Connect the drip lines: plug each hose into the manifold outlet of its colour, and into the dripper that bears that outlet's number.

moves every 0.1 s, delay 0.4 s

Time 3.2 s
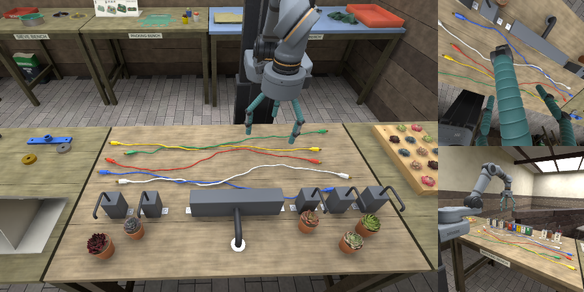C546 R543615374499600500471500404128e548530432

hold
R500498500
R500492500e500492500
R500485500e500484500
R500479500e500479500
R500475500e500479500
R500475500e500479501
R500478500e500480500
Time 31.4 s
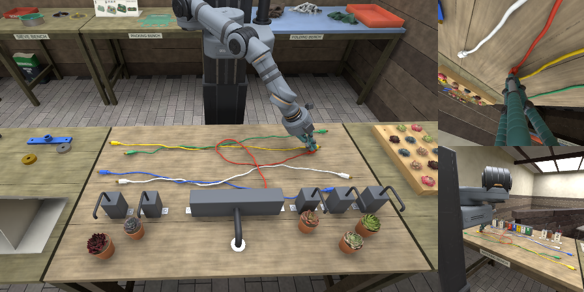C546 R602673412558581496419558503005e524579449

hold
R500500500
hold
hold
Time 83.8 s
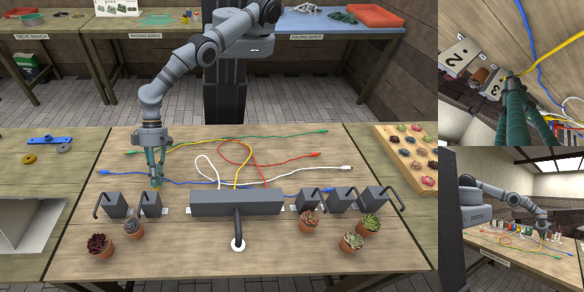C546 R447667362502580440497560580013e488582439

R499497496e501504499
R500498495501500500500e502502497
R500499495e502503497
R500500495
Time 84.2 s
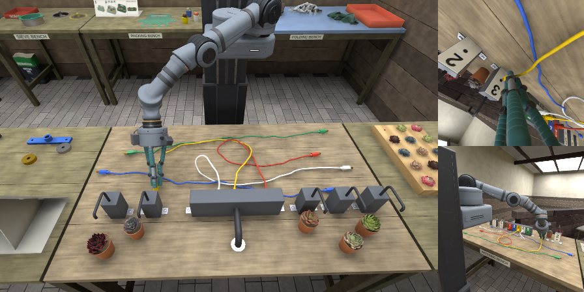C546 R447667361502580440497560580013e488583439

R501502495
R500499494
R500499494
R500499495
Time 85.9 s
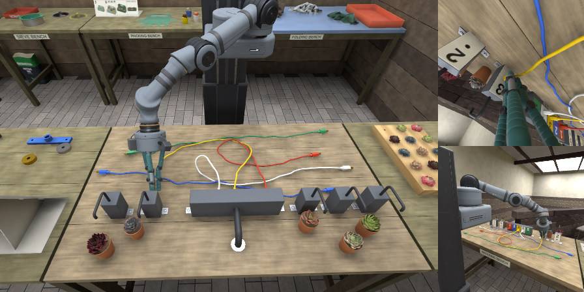C546 R447667356502582443497557582013e486583432

hold
R502501482
R501501490
R501501497
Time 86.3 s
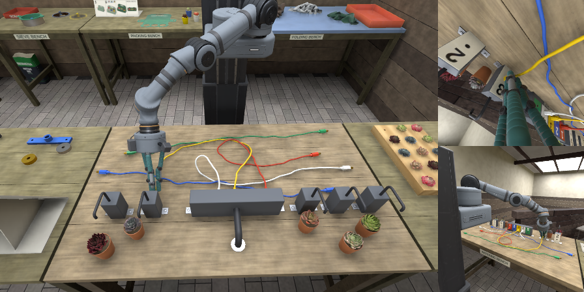C546 R447667356502582443498557582013e486583431

R500501502
R500501503
hold
hold
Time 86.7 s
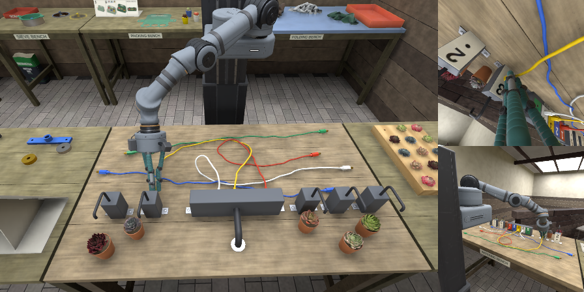C546 R447667356502581441498559581013e487584434

R500500500500500500500
hold
hold
hold
R499500501500500500515
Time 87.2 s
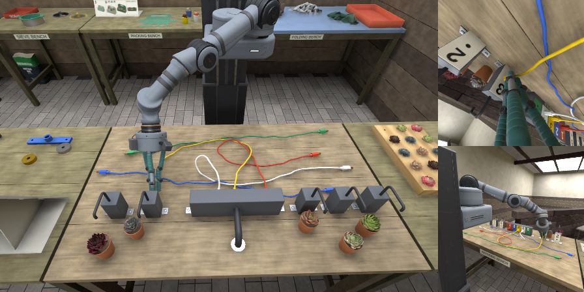C546 R447667356501580440498560580013e488585435

hold
hold
hold
hold
hold
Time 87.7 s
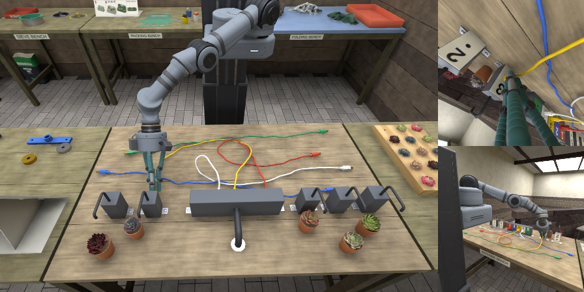C546 R447667356502580440498560580016e488585435

R501498502
R500493507501500500500
R499489513501503500500
R498488517501509500500
R496488518500514499500
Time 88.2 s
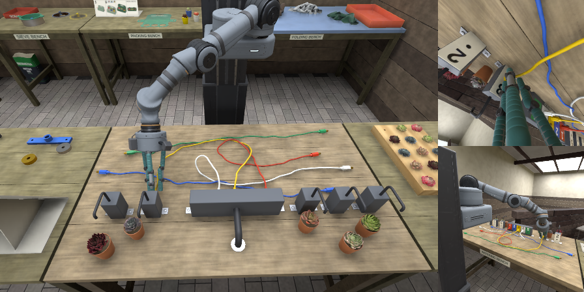C546 R447667356501580440498560580028e488584435

R495490518500517499500
R494494518501518500500
R493495518501519500500
R493496519501519500500
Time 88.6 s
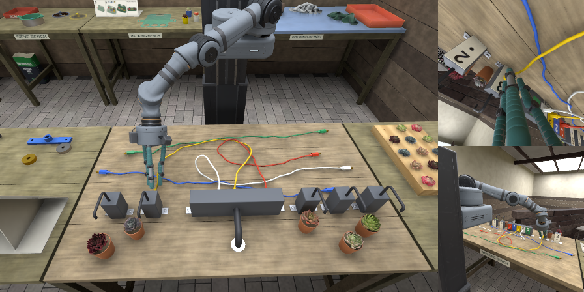C546 R446662362496580441505559580028e491579441

R493497519501519500500
R493497518501519500500e504473498
R493498518501518500500
R493499519501518500500
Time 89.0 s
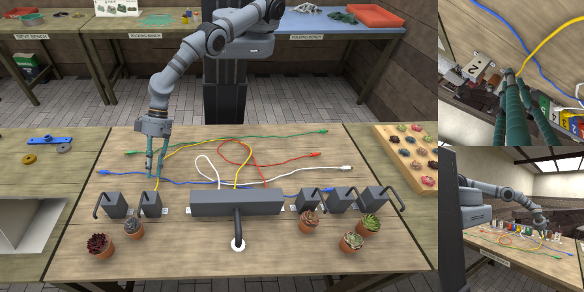C546 R443659370481581444527559576028e497572447

R493499519501519500500
R493499520501519500500
R493500520501519499500
R493501520501519499500e494481483
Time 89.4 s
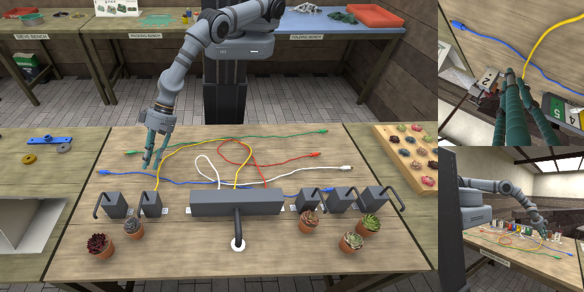C546 R440658378466581452547559566028e498561446

R492501519501519500500
R493501520501519500500
R493501520501519499500
R492501520501519499500
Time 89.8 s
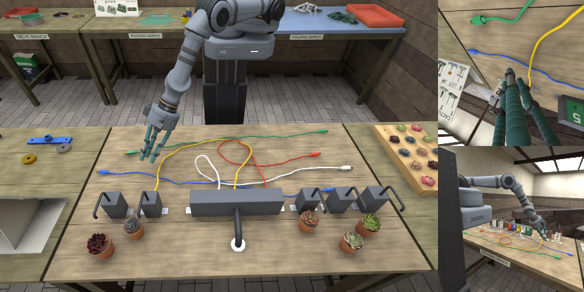C546 R436657386454581463564558550028e497552439

R490502521501519500500
R489504524501516500500
R484507530500509500500
R481511530
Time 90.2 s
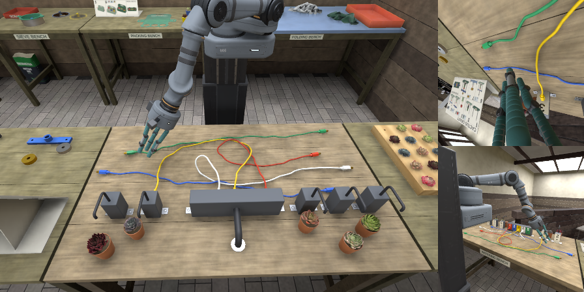C546 R432658395447582478576558530028e494548433

R482514522
R485515510
R490513502
R494508499
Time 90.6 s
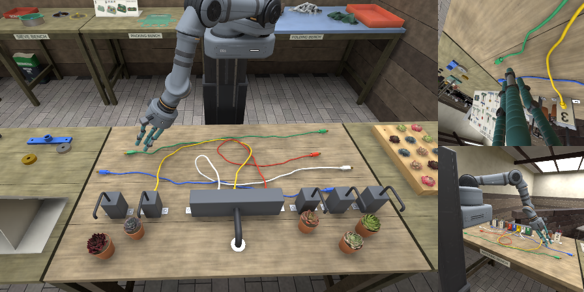C546 R426660406443582489580558515028e489550435

R498503500
R499501500500500500500
hold
hold
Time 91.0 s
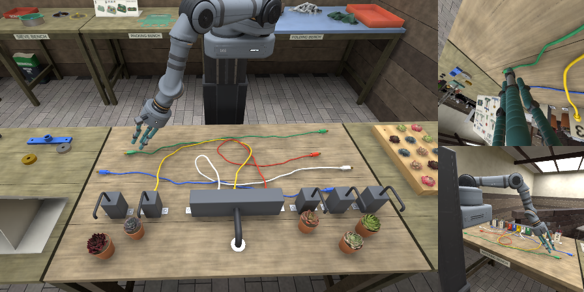C546 R420666410444582489580557515028e485555437

hold
hold
R496505500
R491512499
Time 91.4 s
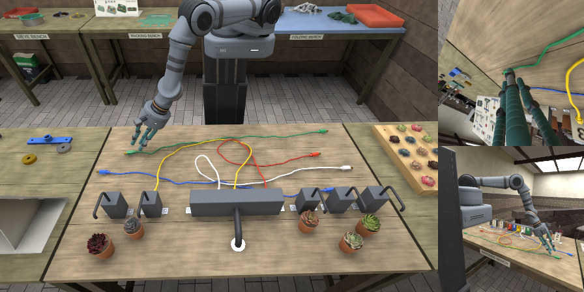C546 R420667410444582489580557515028e485555436

R488516498
R488516497
R491513499
R494508499
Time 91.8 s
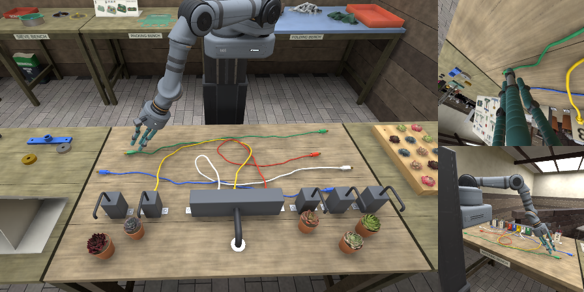C546 R418668410443582489580558515028e484558436

R497504499
hold
hold
R500501500500500500472
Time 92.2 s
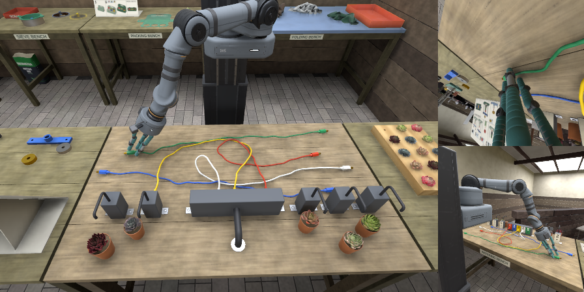C546 R414674409444582489580557515028e480564435

hold
hold
hold
hold
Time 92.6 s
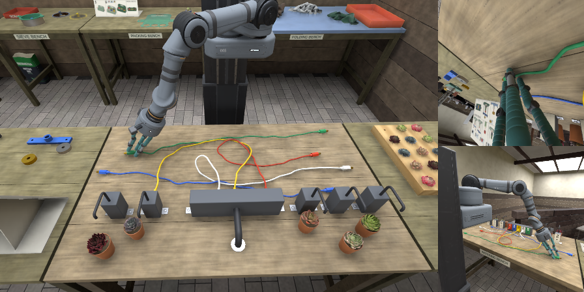C546 R413675408443582489580558515028e480564434

hold
hold
hold
R501502500
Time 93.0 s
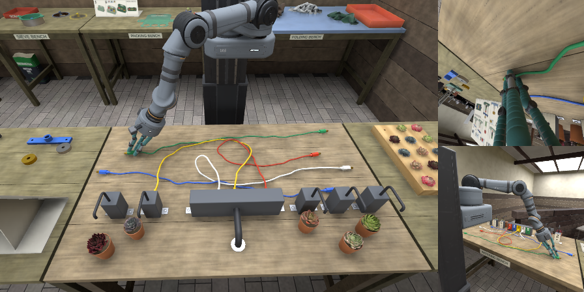C546 R413675408443582489580558515019e480564435

hold
hold
hold
hold
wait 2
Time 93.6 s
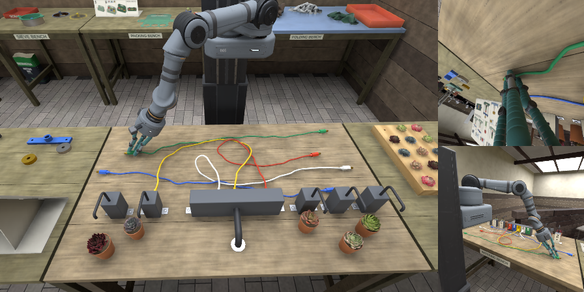C546 R413675408443581489580558515018e480564435

R500500500500500500500
hold
hold
hold
R500500500500500500510
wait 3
R501499500
R505494500500500499500
R509489501
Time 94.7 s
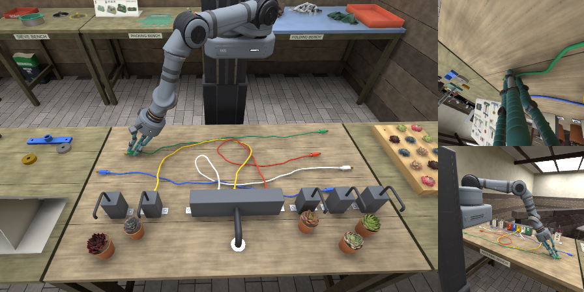C546 R413675408443581489580558515027e480564435

R512484501
R512483502
R509487501
R505493501
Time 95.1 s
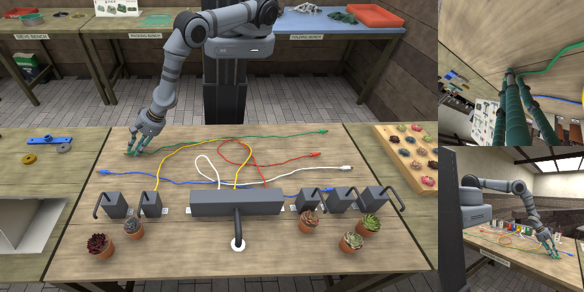C546 R415673408444582489580557515028e482561435

R502497501
hold
hold
hold
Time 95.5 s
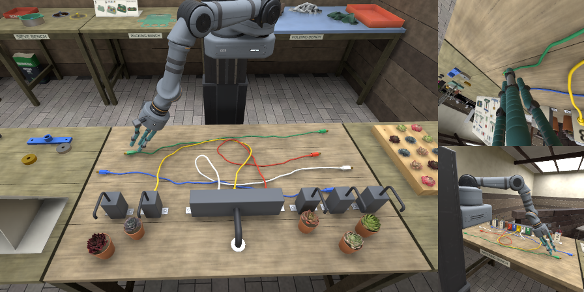C546 R419667409444582489580557515028e485555436

R496506499500499500500
R492512498500498500500
R489516498500498500500
R488517498
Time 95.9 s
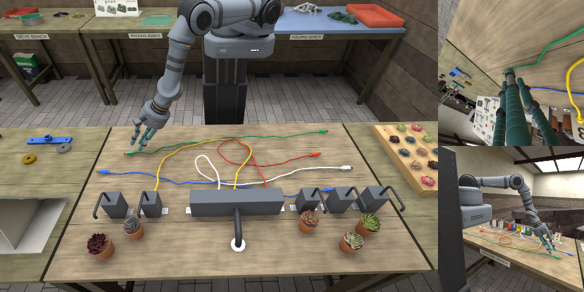C546 R419666410444582489581557515028e485555436

R491513499
R494508499
R497504499
hold
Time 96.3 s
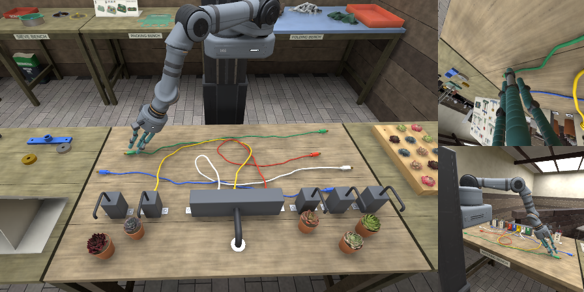C546 R415672409444582488580557517028e481561436

hold
R500501500500499500472
R500502500
R500502500500500500500
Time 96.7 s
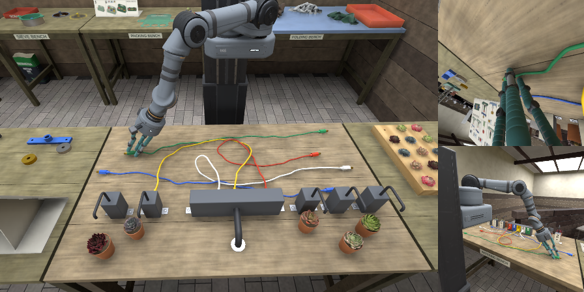C546 R414675408444582488580557517028e480564435

R501503500
hold
hold
hold
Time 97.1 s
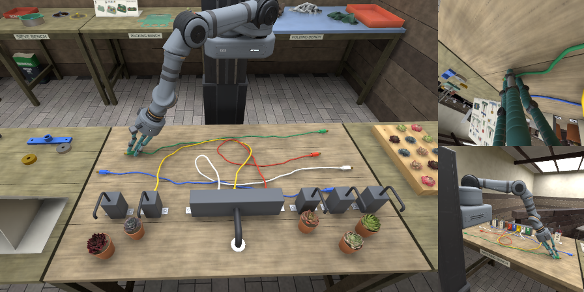C546 R413675408444582488580558517020e480564436

hold
hold
R500500500500500500500
hold
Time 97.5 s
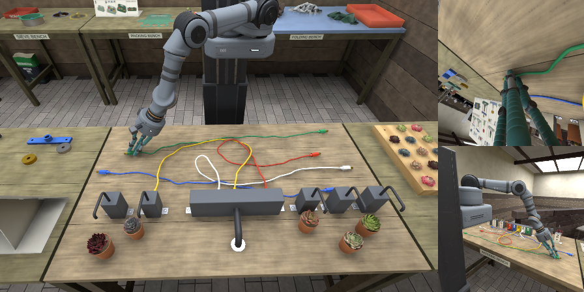C546 R413675408443581488580558517018e481565436

hold
hold
R500500500500500500510
hold
hold
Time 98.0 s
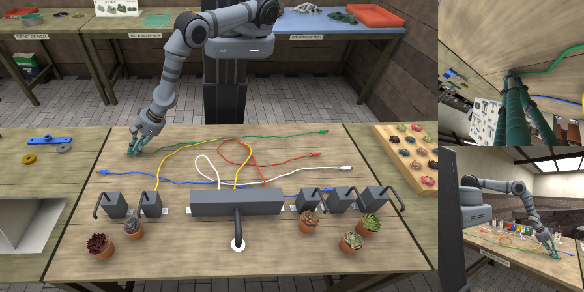C546 R413675408443581488580558517018e481565436

hold
R501499500
R506495500500500499500
R510489501
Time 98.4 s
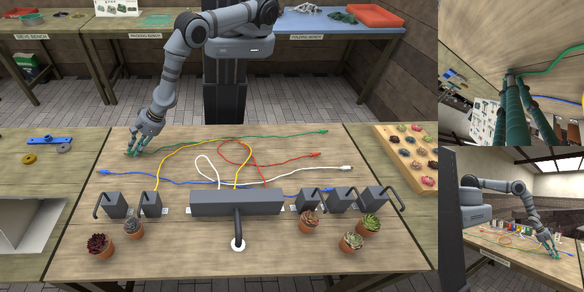C546 R413675408443581488580558517028e481565436

R512484502
R512483503
R509486502
R505492501
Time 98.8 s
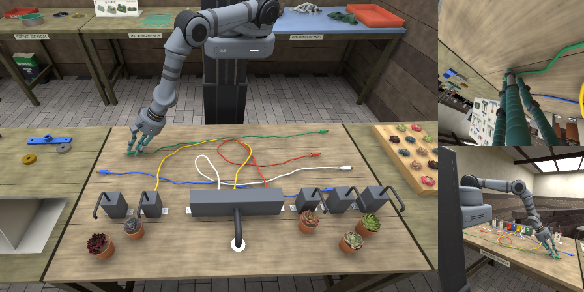C546 R415672408444582488580558517028e482562436

R502497500
R501499500
hold
hold
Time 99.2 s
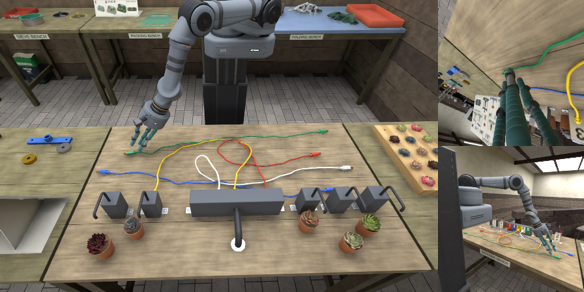C546 R419666409444582487580558517028e485555437

hold
R495507499
R490513499
R488517498500499500500
R488516497
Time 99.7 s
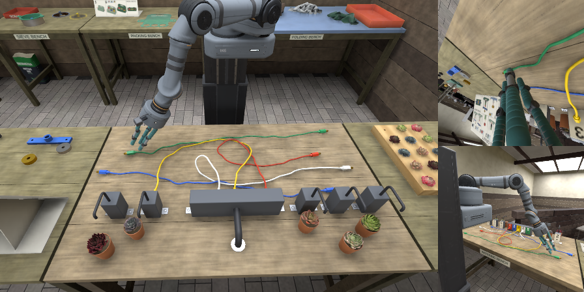C546 R420666410444582488580557517028e485555437

R491513498
R494509499
hold
hold
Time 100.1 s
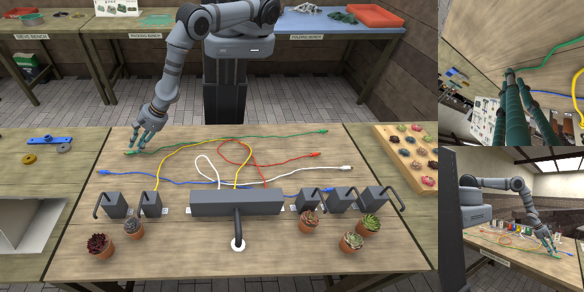C546 R416672409444582488580557518028e481562436

R500502500500500500472
R500503500
hold
R500504499
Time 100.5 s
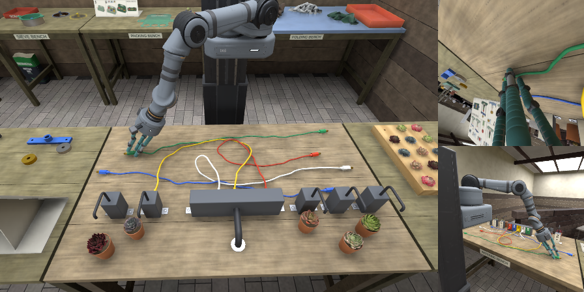C546 R413675408444582487580557518028e480564436

hold
hold
hold
hold
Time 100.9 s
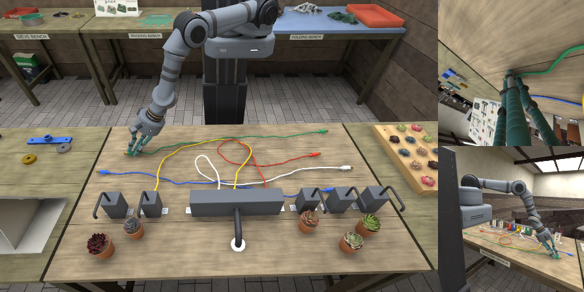C546 R413675408444582487580558518020e480565436

hold
hold
R500501500500500500500
hold
